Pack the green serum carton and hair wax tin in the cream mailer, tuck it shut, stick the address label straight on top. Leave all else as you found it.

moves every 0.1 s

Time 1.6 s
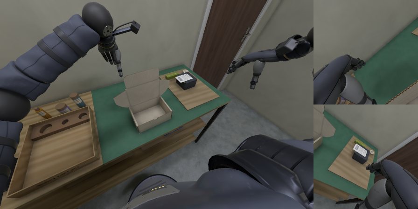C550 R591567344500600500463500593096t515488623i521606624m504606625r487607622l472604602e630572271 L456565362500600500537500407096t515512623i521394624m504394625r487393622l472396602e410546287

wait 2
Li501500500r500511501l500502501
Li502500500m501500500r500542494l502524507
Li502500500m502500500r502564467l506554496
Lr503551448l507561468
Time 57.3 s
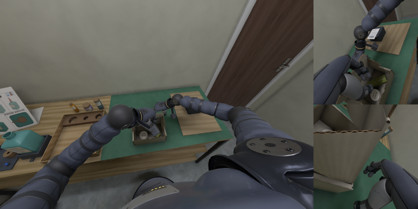C550 R504663364499599515400497507070t515504625i524589626m506589625r490540566l478539559e591595313 L494612311504600495454497411014t515468624i523439625m506438626r490460566l479461560e416606268

R474500498492484498500 L504497503488486504500e503471527
R481501496495489499500 L503497503488485503500e503471524
R489502492497494500500 L503497502488485503500e503471522
R497503489 L503497502488486503500e504470520
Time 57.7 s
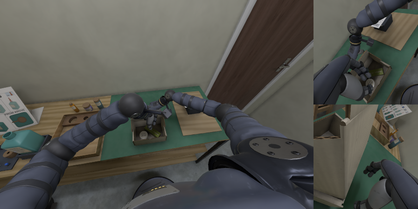C550 R495663362499600507400499490070t515504625i524589626m506589625r490540566l478539559e581597317 L495611311502597477474479406014t515468624i523439625m506438626r490460566l479461560e418593278

R501504487 L503498502488486504500e504471518
R502502491 L503498502488485504500e505471517
L502498503487485503500e505471515
L502498503487486503500e505471513
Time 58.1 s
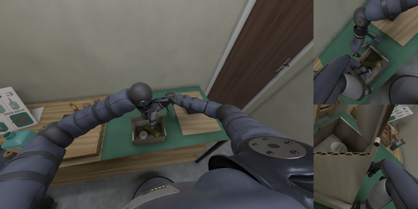C550 R495664358498600507401499490070t515504625i524589626m506589625r490540566l478539559e582597317 L496609312504592460496460408014t515468624i523439625m506438626r490460566l479461560e419581286

L501499503488487503500e505472511
L501499501491489503500e504475509
L501499501493491502500e503482506
L501499501496495501500
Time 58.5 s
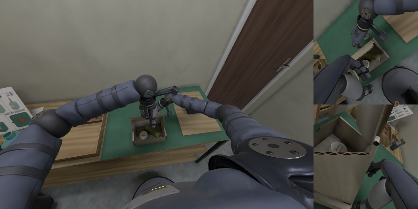C550 R495664358498600506401499490070t515504625i524589626m506589625r490540566l478539559e582597316 L497609312508585448513448416014t515468624i523439625m506438626r490460566l479461560e421570289

hold
hold
R501500498 L499500509495501499500e502490503
R503500496 L499500518491501498500e505485505
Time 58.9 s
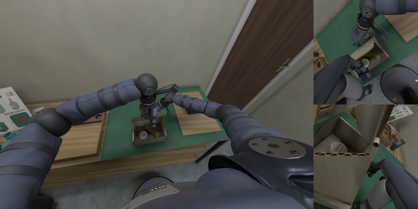C550 R496664358498600507401499490070t515504625i524589626m506589625r490540566l478539559e583597316 L497609314509583445514444418014t515468624i523439625m506438626r490460566l479461560e422568290

R504500496500501500500 L499503517e506491504
R503500497 L500507509498500500500e503499501
L500507503
R500499498 L499507501
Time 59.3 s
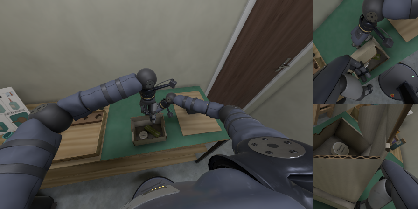C550 R497664357498600507400499491070t515504625i524589626m506589625r490540566l478539559e584597316 L497610318509580440513440421012t515468624i523439625m506442624r490460566l479461560e423566291

L499510499502500500500m500495501
L500514495504500500500m500493502
L501519489507500501500m500490503
L502523483511500502500m501487504
